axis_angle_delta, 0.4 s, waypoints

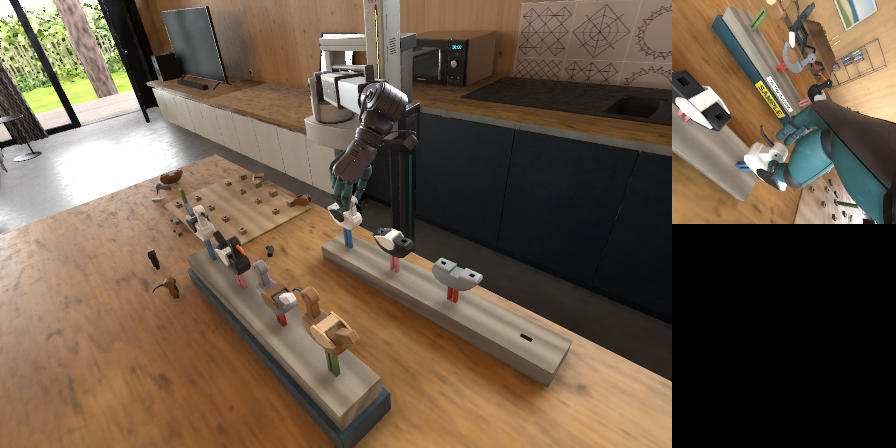R 593 537 1114, -3 -26 -97, 100 -1 -3, 31, tips 15 24 122, 24 70 123, 7 71 123, -8 29 74, -18 31 67. Base. Camera 1149 1048 1541, -59 -60 -54, -66 74 -11

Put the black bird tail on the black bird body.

position: 0.0 0.0 0.5; thumb: 0.0 0.0 0.0; index: 0.0 0.0 0.0; middle: 0.0 0.1 -0.1; ring: 0.0 0.2 0.3; little: 0.0 0.2 0.3
base: 0.0 0.0 0.0
